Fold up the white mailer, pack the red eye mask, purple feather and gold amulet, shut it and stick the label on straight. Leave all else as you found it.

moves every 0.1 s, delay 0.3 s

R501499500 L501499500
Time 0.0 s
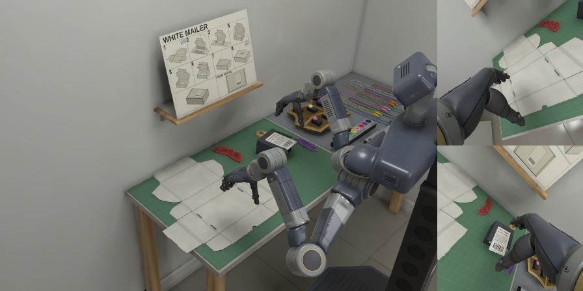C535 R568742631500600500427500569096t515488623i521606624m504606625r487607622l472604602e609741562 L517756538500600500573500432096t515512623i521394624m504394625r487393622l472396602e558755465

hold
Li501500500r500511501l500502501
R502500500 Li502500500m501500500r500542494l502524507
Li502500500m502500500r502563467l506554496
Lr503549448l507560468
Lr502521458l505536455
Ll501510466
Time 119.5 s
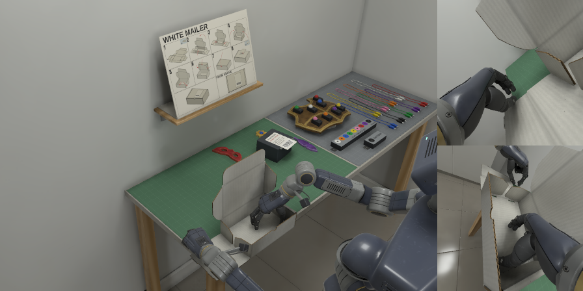C535 R541794539499600500401499486078t515499624i524592626m507592625r490541565l479539558e639772542 L477794514473584547542554427009t515463624i523439626m507439625r490460566l479461559e551793421

hold
Lt500510502
Lt500511502
hold
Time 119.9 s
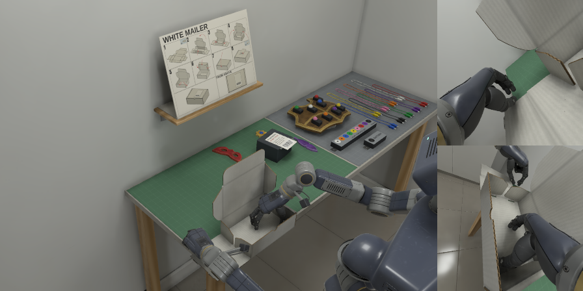C535 R541794539499600500401499486079t515498624i524592626m507592625r490541565l479539558e639772542 L477794514473584547541554427009t515464624i523439626m507439625r490460566l479461559e551793421

L500495501t500520501i500492500m500493500
Rt500503501 L499481502t501531500i500484500m500484500
Rm499501501 L505477493500506500500t502540497i500478500m500477500
L516484477501514500500t502535495i500482500m500482500
L525491465502520500500t500512498
Rt500506501 L530495459502524500500t501492502
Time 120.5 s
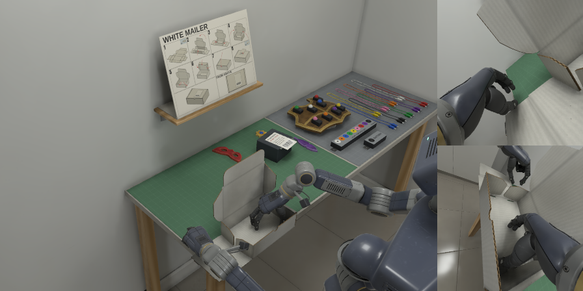C535 R541795539498600500401498486080t515497624i525592626m507592625r490541565l479539558e639772542 L477790515474584547541554426032t514479625i524431626m507431625r490460566l479461559e549792421

Rt500508501i499500500m500500501r500500499 L532496457503525501500t501486503
Ri499499500m500499501r500500498l500500499 L531497457503525501500t501490502
Rl500500498 L529503460506522500500t498495500
Rr500500498 L525512464511517499500t498497500e518505495
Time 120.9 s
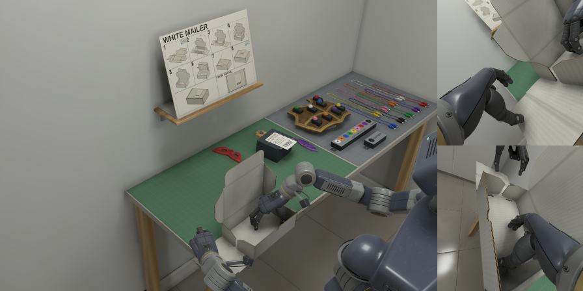C535 R541795539498600500401498486081t515496624i524592626m506592625r490541565l479539558e639772542 L487786501487583554520555419075t516504623i524414626m507414625r490460566l479461559e553793415

L522523469517511499500
Rt500507501i500500499m500500501 L518533473523505498500
L514538480524502497500
Rt500506501i500501500r500500501l501500501 L509537489520501497500
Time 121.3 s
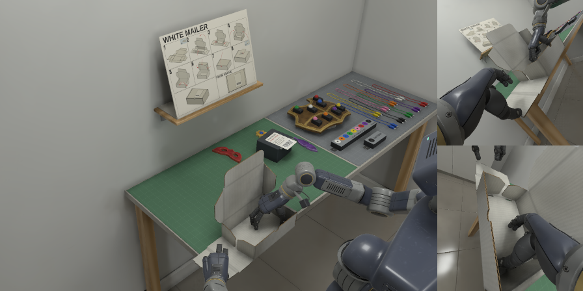C535 R541795539498600500401498486081t515496624i524592626m507592625r490540562l478540556e639772542 L500787483504576564494565424065t515494625i524413626m507414625r490460566l479461559e559795412

L505535497515501498500
R503516501 L502534503511501499500
Rt500505501r499500501l500500501 L499528508507500499500
L497523514503500499500
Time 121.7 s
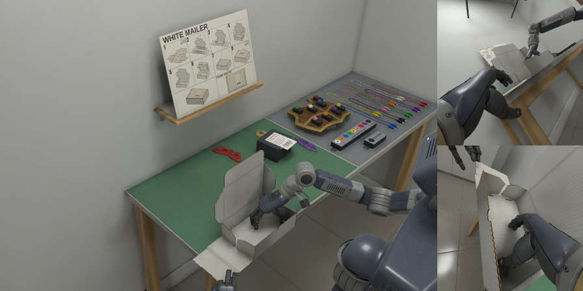C535 R541795539498600500401498486081t515496624i524592625m507592625r491540562l479539556e639772542 L506801475510550586494586450064t515493625i524413626m507414625r490460566l479461559e571798417

Rm500500501r500500501 L496517521500501499500m499515501
L494512526m498522501
L496503525m498527501
L501494519493501499500m499531500
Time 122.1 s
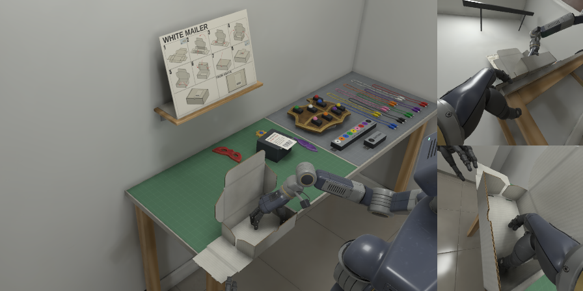C535 R541794539497600501401497486081t515497624i524593625m506592624r490540563l479539558e639772542 L505810476509536593494593465073t515493625i524413626m508397624r490460566l479461559e567797416

Rt502508501i500499500 L505487516489501499500m500532499
Rt502509501m500501501r500500499 L507484518485503500500m501529498
Rt502510501l500500499 L505480519480506501500m501523498e498499495
Rt502509501 L503476520474509503500e482495489
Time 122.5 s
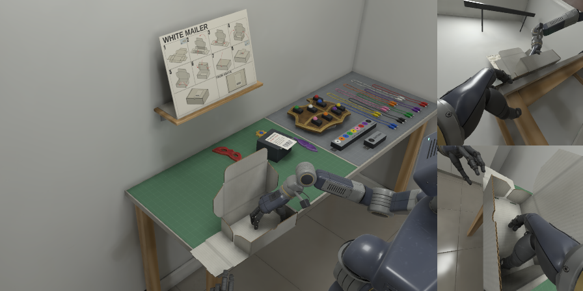C535 R541795539498600501401498487083t513494623i523593625m506591624r490540564l479539558e639772542 L504809483510535593494594465070t515493625i524413626m505403625r490460566l479461559e565797417

Rt502508501r500500499 L499472516473510504500m500507500e468490486
L495467509479510504500m500493502
Rt502507501i500499500m500501501 L493465503484509504500m500485502
Rr500500501 L493465501487508504500m500485502
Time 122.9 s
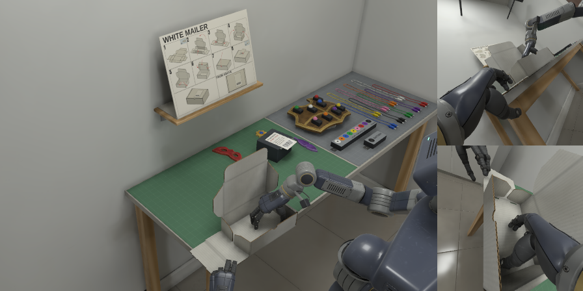C535 R541795540498600501401498486082t513495623i523593625m506592624r490540563l479539557e639772542 L506800489515559580488581443056t515493625i524413626m506430623r490460566l479461559e564797415

Rl500500501 L497467503490508503500
Rt502507501 L503468509492508503500m500496500
L507472514492508503500
Rr500500501 L510477517493509503500
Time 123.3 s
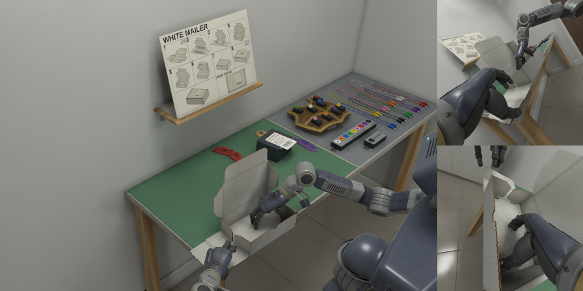C535 R541795540498600501401498486082t513495623i524593625m506591624r490540563l479539557e639772542 L503786490520579558474561426062t515493625i524413626m506418625r490460566l479461559e546789411

L512483520494511503500m500499500e475480508
L513490524495512503500e477482512
L513497526497513502500e481484518
Rl501500501 L512504527498516502500
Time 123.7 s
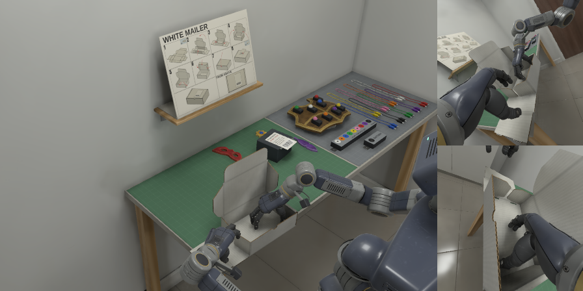C535 R541795540498600501401498486082t513495623i524593625m506591624r490540564l478539558e639772542 L506773495523586545461551423064t515493625i524413626m506414625r490460566l479461559e532780413

L511510525498518502500
L509515523497515502500
L508519518496510505500
L507523512496503511500
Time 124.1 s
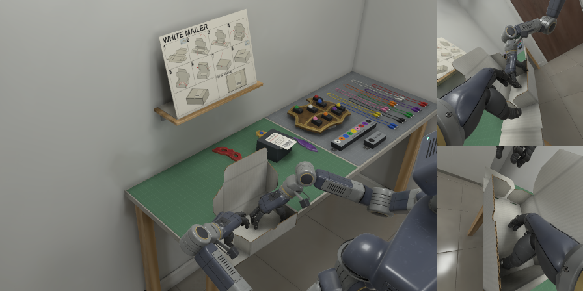C535 R541795540498600501401498486082t513495623i524593625m506591624r490540564l479539558e639772542 L512772506528590534443544431065t515493625i524413626m506413625r490460566l479461559e523772421

L506522506498498517500
L506517502501496522500
L505514499505495527500e512514479
L503513497507495531500
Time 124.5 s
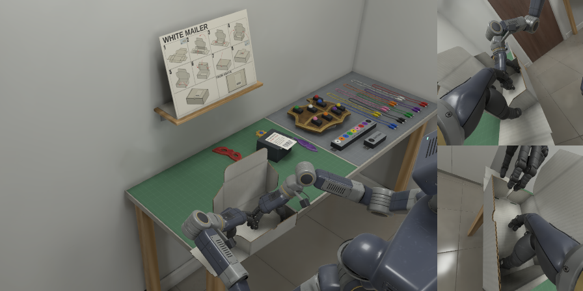C535 R541795540498600501401498486083t513495623i524593625m506591624r490540565l479539559e639772542 L516780513524594525429534438065t515493625i524413626m506413625r490460566l479461559e521769428

L502508497507497525500
Rt502507501 L501503499
L500501500501500502500
hold
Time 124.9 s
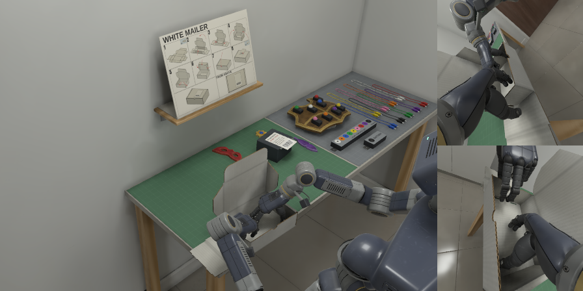C535 R541795540498600501401498486082t513495623i524593625m506591624r490540565l479539559e639772542 L516787513484594531425509435065t515493625i524413626m506413625r490460566l479461559e526776420

hold
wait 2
L499501500
hold
hold
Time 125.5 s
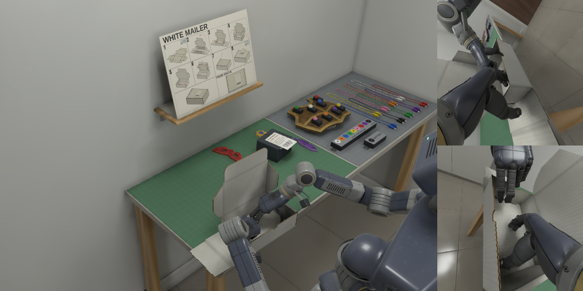C535 R541795540498600501401498486083t513495623i524593625m506591624r490540565l479539559e639772542 L516788513474590534425504434065t515493625i524413626m506413625r490460566l479461559e529778418

hold
R502513499 L501488500t500509500i500491500m500491500
R502511499 L501475499
R502508499 L499466496
R502506499 L497464492500498499500
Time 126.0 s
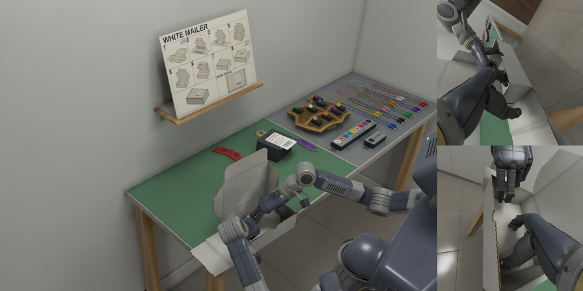C535 R541795540498600501401498486083t513495623i524593625m506591624r490540565l479539559e639772542 L516788513474590534425504434065t515493625i524413626m506413625r490460566l479461559e529778418

R503505498499499500500 L494477481501490492500
R504505498499497500500 L491493468503482484500
R504505497500497500500 L489501462504479480500e525520474
R504505497500497500500i500501500 L490503462504478480500e528519476
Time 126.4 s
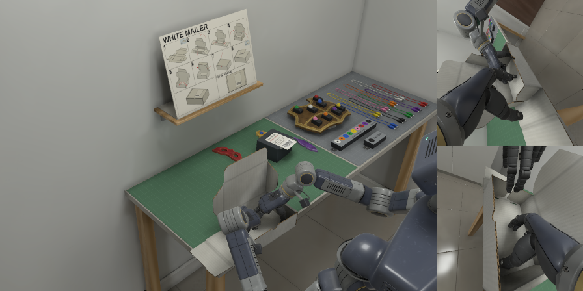C535 R541795540498600500401498486082t514495624i524593625m506591624r490540565l479539559e639772542 L515774511475591534426504433082t515502625i524405626m506404625r490460566l479461559e523772419

R504506498499497500500 L492507466506480482500
R505506498499497500500 L495512470510482484500
R505506498499496500500 L499519473516483486500
R505506498499496500500 L502525476521484488500
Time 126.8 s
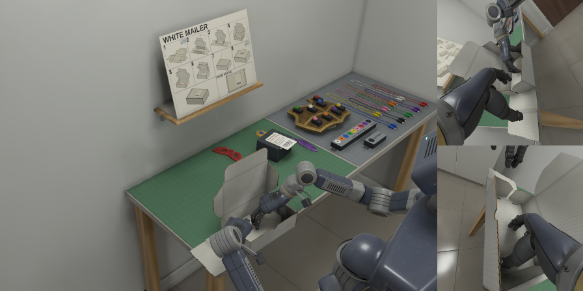C535 R542794539498600501402498482081t514497624i524592625m505593625r490540565l479539559e640772542 L511773496490594533453525415082t515502625i524405626m506404625r490460566l479461559e532780409

R505506499499497500500 L504528479523485489500
R505507499499497500500 L504527482521487490500
R504511499 L503517490512492494500
R503516500 L502506497
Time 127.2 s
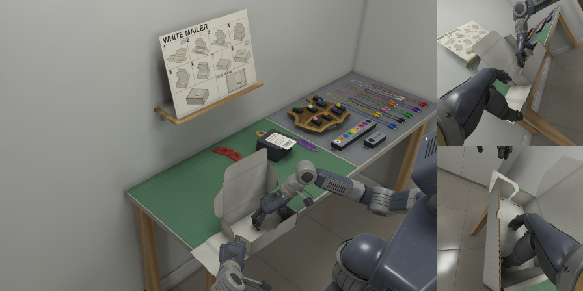C535 R543794539498600500403498477079t514500624i524593625m505593625r490540565l479539559e640772543 L510781484500584554484553417082t515502625i524405626m506404625r490460566l479461559e560794409

R503517500 L501501500500500500500
hold
hold
hold
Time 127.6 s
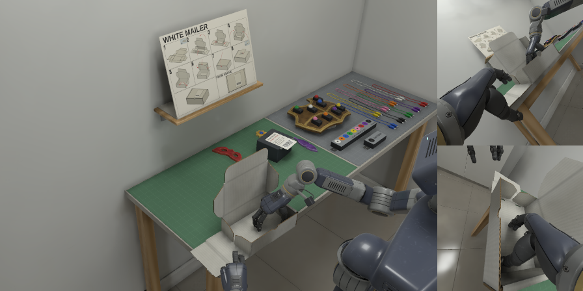C535 R543794538498600501403498474078t514500624i524593625m506593625r490540565l479539559e640772543 L511788479499572570501570428082t515502625i524405626m506404625r490460566l479461559e578799419

hold
hold
L500500502
hold
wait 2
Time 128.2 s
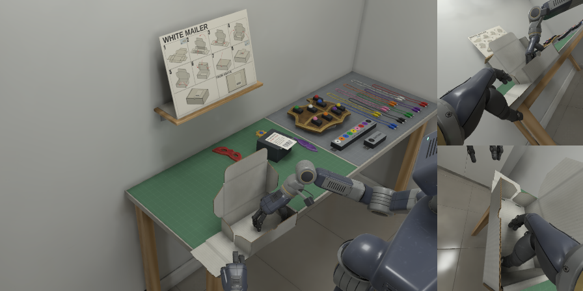C535 R543794538499600501403499474078t514500624i524593625m506593625r490540565l479539559e640772543 L511788479499572570501570428082t515502625i524405626m506404625r490460566l479461559e577799419

R504516500 L488488514493493499500
R504515500 L476477528486486498500
R504514500 L471478535487485499500
R504513500 L470484537492486499500
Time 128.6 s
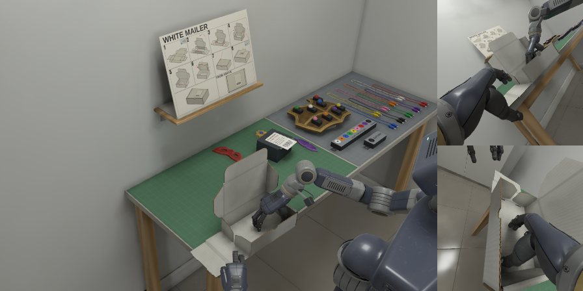C535 R543794538499600501403499474078t514500624i524593625m506593625r490540565l479539559e640772543 L510788480498573568502568427082t515502625i524405626m506404625r490460566l479461559e577799419

R504512500 L470490539496487500500
R504511500 L469495539499488500500
R504510500 L469498540500489500500
R504509500 L468498540500489501500
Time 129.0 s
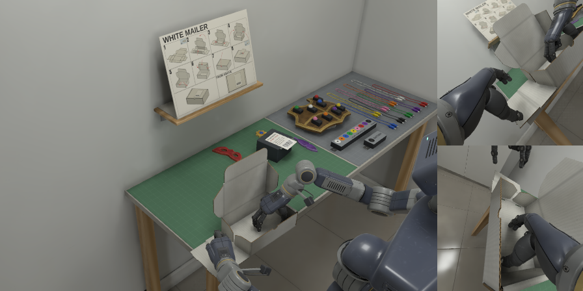C535 R543794538499600501403499474078t514500624i524593625m506593625r490540565l479539559e640772543 L497780495488584554520555419082t515502625i524405626m506404625r490460566l479461559e561796413

R504508500 L469498539499489501500
R504507500 L470499538499490500500
R504506499 L474505533500492500500
R503505499 L480511526500494501500
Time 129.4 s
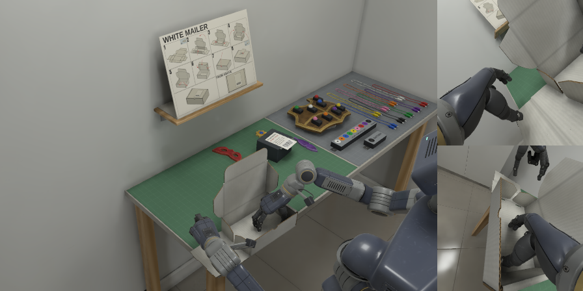C535 R543794538499600501403499474078t514501624i524593625m506593625r490540565l479539559e640772543 L483779513479584549533554422082t515502625i524405626m506404625r490460566l479461559e546790416

R503504499 L487516516e494496507
R503503500 L493518508
R503502500 L498517502
R503501499 L502515500
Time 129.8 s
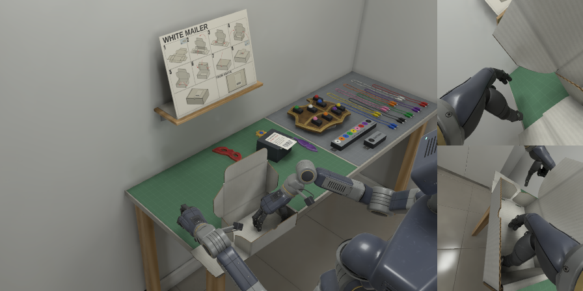C535 R543794538499600500403499474077t514501624i524593625m506594625r490540565l479539559e640772543 L472782526475585546541552425082t515502625i524405626m506404625r490460566l479461559e536785425

L505509495
L508504492
L509503491t500504499
L509502490t500506499
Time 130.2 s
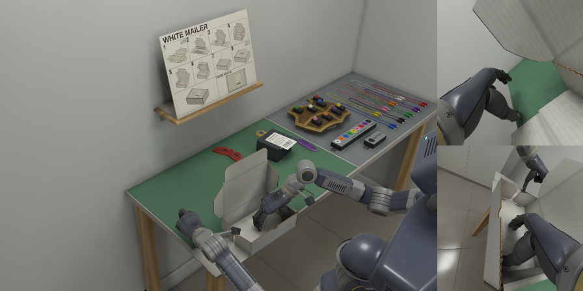C535 R544794538499600500403499474076t514502624i524593625m506593625r490540565l479539559e640772543 L471789527474585546541553426081t515500625i524405626m506404625r490460566l479461559e537786425

L509502490t500508499
R502502500 L508502491t501508499
R501505500 L506502494t501509499
R501509500 Lt502509499
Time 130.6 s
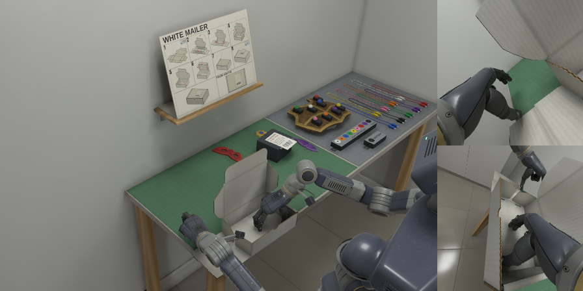C535 R544794538499600500403499474077t514501624i524593625m506593625r490540565l479539559e640772543 L475789523474585546541553426078t514497625i524405626m506404625r490460566l479461559e541788423

R502513500 Lt502510498
R502516501 L501503500500500499500
Lt503510498
R503516501 L501503501t503511498
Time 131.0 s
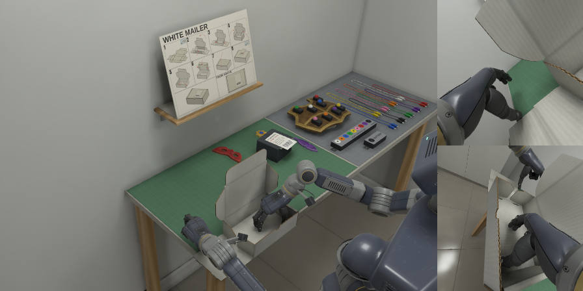C535 R544794538498600500403498474079t514499624i524593625m506592625r490540565l479539559e640772542 L476789521474585546540553426080t514499625i524405626m506404625r490460566l479461559e544789421

hold
Lt503511498
L501501501t503511498
L501491501t503512498
L503480499500501500500
L513481487501505500500t502505499
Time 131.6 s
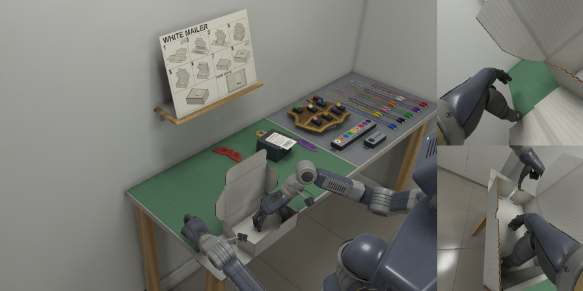C535 R543795538499600501403499474079t514498624i524593625m506591624r490540565l479539559e640772542 L476789521474584547541554426081t514500624i524405626m506404625r490460566l479461559e543789422

L524490472501509500500t499494501
L532497464502511501500t498492502
L535499461502512501500t498493501e535513483
L536499461502513500500
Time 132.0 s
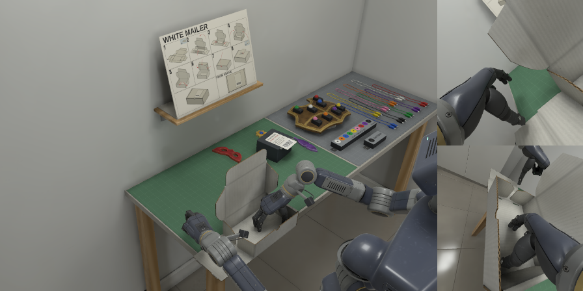C535 R543795538499600500403499474079t514498624i524593625m507591624r490540565l479539559e640772542 L478783518476584548538554425092t517511623i524405626m506404625r490460566l479461559e543789420

L536500462502513500500
L534503463503512501500
L531508466506512501500
L526519471511513500500
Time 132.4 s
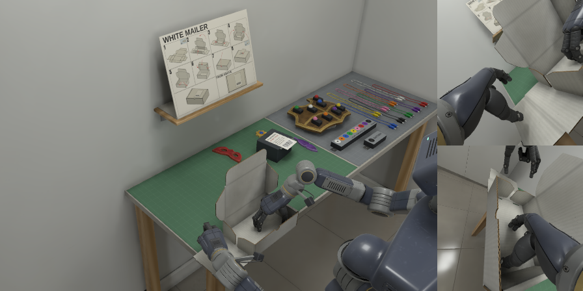C535 R543795538499600501403499474079t514498624i524593625m507591624r490540565l479539559e640772542 L493782501483582554524557421083t515503624i524405626m506404625r490460566l479461559e558795414

L521529475517513500500
L517536479521513501500
L515539482522512501500
L512538486519509500500
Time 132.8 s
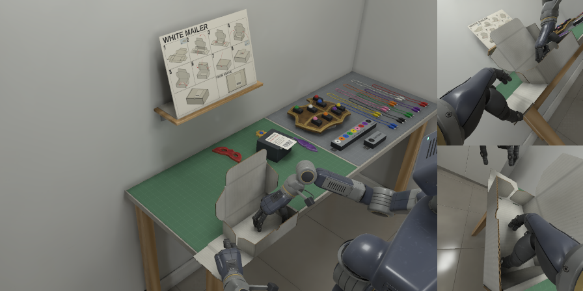C535 R543795538499600501403499474079t514498624i524593625m507591624r490540565l479539559e640772542 L507785486492576565509565425083t515502624i524405626m506404625r490460566l479461559e575799418

L509536492516507500500
L504534499512504500500
L501533504508502500500
L500531506507501499500
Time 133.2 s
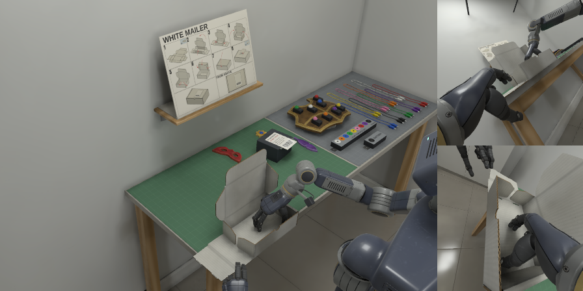C535 R543795538499600501403499474079t514498624i524593625m507591624r490540565l479539559e640772542 L514800479504552586498586449083t515502624i524405626m506404625r490460566l479461559e582799423

L499528507506500499500
L495520510504500500500
L491510515502500500500
L488503518
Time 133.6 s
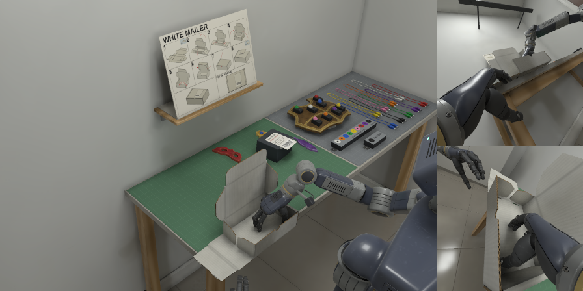C535 R543795538499600501403499474079t514498624i524593625m507591624r490540565l479539559e640772542 L515814480508537593497593463083t515502624i524405626m506404625r490460566l479461559e578799420

L488498518
L492489511
L497480504499500500500
L500477501499501500500
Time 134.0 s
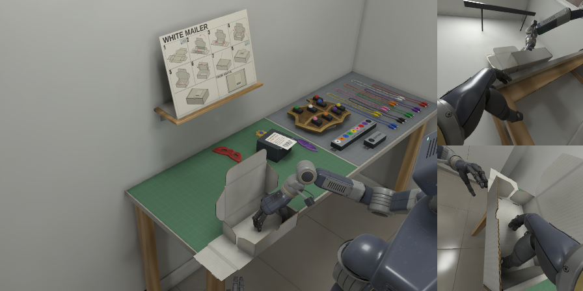C535 R543795538499600501403499474079t514498624i524593625m507591624r490540565l479539559e640772542 L511819486508533594497595468083t515502624i524405626m506404625r490460566l479461559e570798417

L500476502497502500500
L499476503490504501500
L497474504482507503500
L496472506475509504500
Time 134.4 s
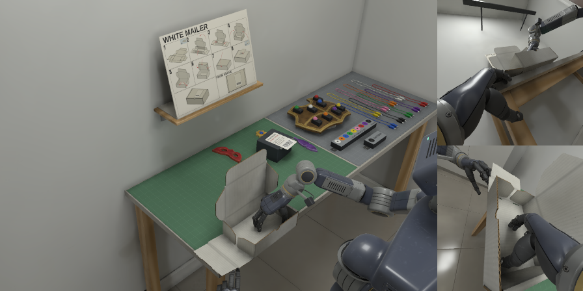C535 R543795538499600501403499474079t514498624i524593625m507591624r490540565l479539559e640772542 L509812488509534594497594467083t515502624i524405626m506405626r490460566l479461559e570798418

L496473506473508504500
L498483504483505503500m500498499e479494488
L500494502
hold
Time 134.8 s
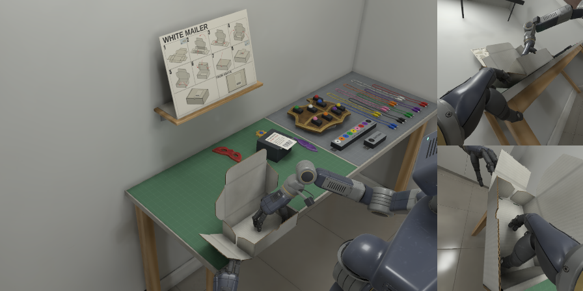C535 R543795538499600501403499474079t514498624i524593625m506591624r490540565l479539559e640772542 L508802489516556581488583445082t515502624i524405626m506405626r490460566l479461559e567797415

hold
L500500501m500499500
L499493500498501501500
L495480500492505502500
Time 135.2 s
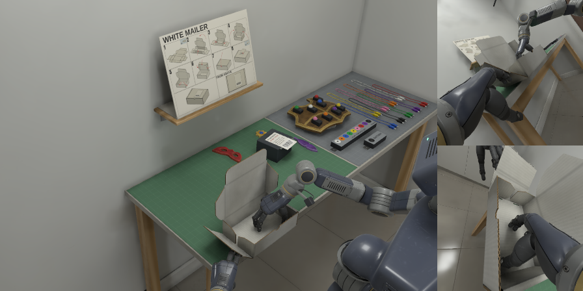C535 R543795538499600501403499474079t515498624i524593625m506591624r490540565l479539559e640772542 L508798490517568571484573434083t515502624i524405626m506404625r490460566l479461559e561796413

L493470500489507503500
L493467499488507504500
L496468502489508504500
L502469509490508503500e464477495
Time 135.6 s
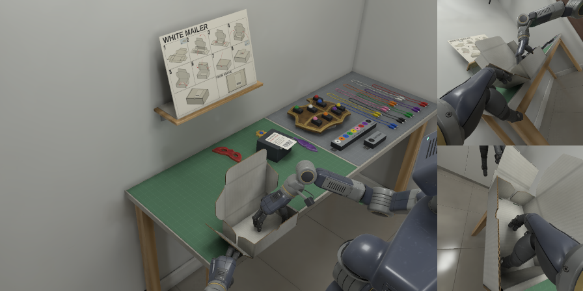C535 R543795538499600501403499474079t515498624i524593625m506591624r490540565l479539559e640772542 L506792489519574565479568429083t515502624i524405626m506404625r490460566l479461559e557794411

L507472515492508503500i500499499e468478499
L510476519494509503500i500498499
L512481522495511502500m501497500
L514488525496512502500i501494499m501495500
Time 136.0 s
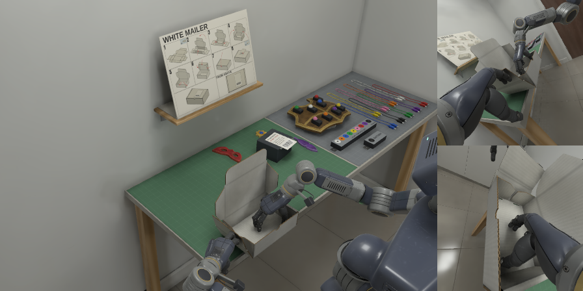C535 R543795538499600501403499474079t515498624i524593625m506591624r490540565l479539559e640772542 L505778491521584550467554423082t515502624i523406626m506404625r490460566l479461559e540785408

L514495528497513502500i501493499m501494500
L512503529498516502500i501493499
L510510527498517502500i501491499
L511517527497516503500
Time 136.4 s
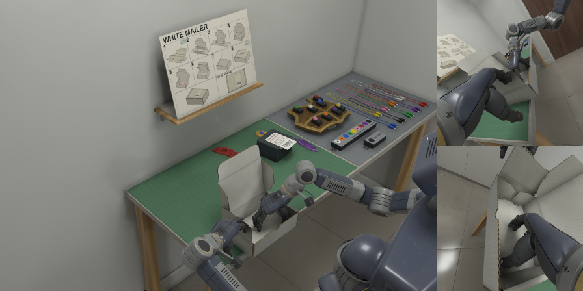C535 R543795538499600501403499474079t515498624i523593625m506591624r490540565l479539559e640772542 L510772499525589539452546425081t515502624i524408626m507405625r490460566l479461559e528776412

L510522523496511505500i500490498
L508524516494505509500m499500500e497497508
L506523508495499514500i499501500e501502497
L506518504500496520500i499505501e507508488
